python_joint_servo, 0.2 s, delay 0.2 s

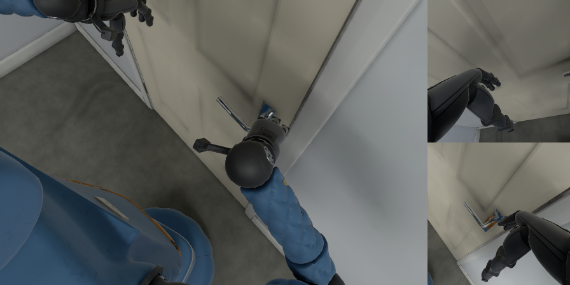R joints 31 39 -29 144 33 -114 53, 378 -213 1164, -2 -1 -100, 100 -2 -2, 96, tips 17 -13 122, 29 106 124, 6 107 125, -18 107 121. L joints 78 42 -67 125 52 -97 72, 463 146 1235, 2 -1 -100, -100 3 -2, 83, tips 17 4 124, 28 -96 125, 6 -96 125, -17 -96 121. Torso joints 541. Camera 119 -252 1833, 32 17 -93, 49 -87 0
right.servo_j([0.545, 0.685, -0.505, 2.510, 0.569, -1.982, 0.924])
right.gripper.move(0.096)
right.move_thumb(0.017, -0.013, 0.122)
right.move_index(0.029, 0.106, 0.124)
right.move_middle(0.006, 0.107, 0.125)
right.move_ring(-0.018, 0.107, 0.121)
left.servo_j([1.363, 0.725, -1.174, 2.184, 0.913, -1.692, 1.253])
left.gripper.move(0.083)
left.move_thumb(0.017, 0.004, 0.124)
left.move_index(0.028, -0.096, 0.125)
left.move_middle(0.006, -0.096, 0.125)
left.move_ring(-0.017, -0.096, 0.121)
torso.move(0.541)

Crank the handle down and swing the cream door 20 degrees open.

right.servo_j([0.477, 0.891, -0.552, 2.496, 0.658, -1.821, 1.058])
left.servo_j([1.275, 0.586, -1.309, 2.220, 0.655, -1.600, 1.297])
left.gripper.move(0.051)
left.move_thumb(0.017, -0.014, 0.124)
left.move_index(0.026, -0.077, 0.125)
left.move_middle(0.006, -0.078, 0.125)
left.move_ring(-0.015, -0.077, 0.121)
torso.move(0.540)
